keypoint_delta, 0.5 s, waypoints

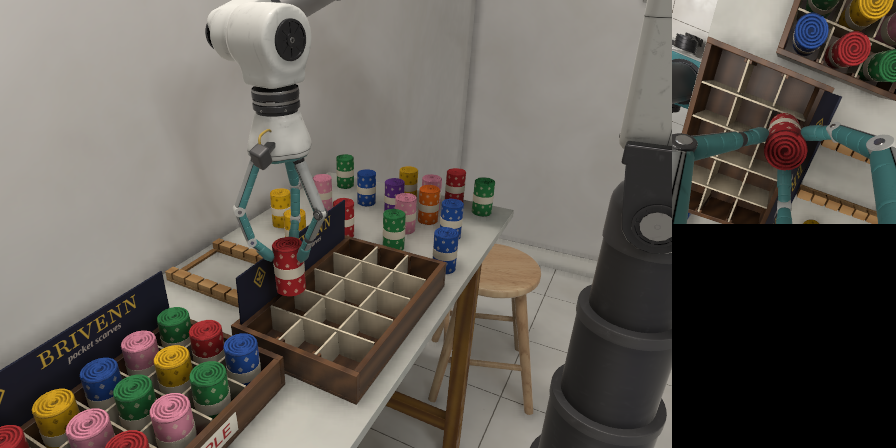R -77 378 657, 1 100 -1, -77 1 64, 38, tips 0 -24 199, 23 13 199, -22 13 199. Base. Camera 531, -1 46 89, 100 2 0

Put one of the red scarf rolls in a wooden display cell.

R476524462489500509511500491t500512497i482490494m519491494 B500500500
